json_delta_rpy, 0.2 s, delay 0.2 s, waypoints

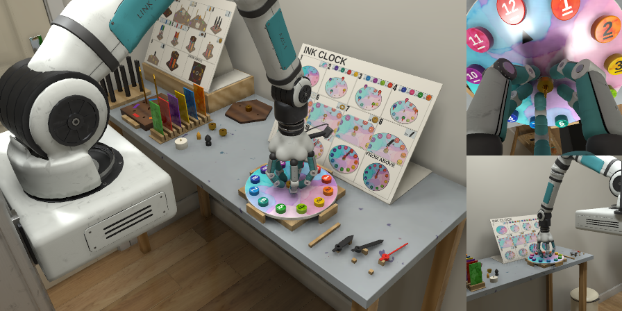R 561 61 40, -1 0 -100, -95 -31 1, 33, tips 0 -23 146, 24 -7 146, 15 22 146, -18 15 145, -23 -8 146. Base. Camera -62 -584 721, 48 68 -55, 79 -61 -7

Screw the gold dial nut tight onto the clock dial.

{"arm": {"position": {"x": 0.0, "y": 0.0, "z": 2.0}, "rotation": {"roll": 0.3, "pitch": -0.2, "yaw": 34.8}, "grip": 0.09, "thumb": {"thumb_x": 0.0, "thumb_y": 9.6, "thumb_z": -4.2}, "index": {"index_x": -13.6, "index_y": 3.6, "index_z": -6.4}, "middle": {"middle_x": -8.3, "middle_y": -12.3, "middle_z": -6.1}, "ring": {"ring_x": 12.6, "ring_y": -7.5, "ring_z": -6.4}, "little": {"little_x": 13.1, "little_y": 5.1, "little_z": -6.9}}, "base": {"forward": -0.2, "left": -0.4, "turn_left": 0.0}}
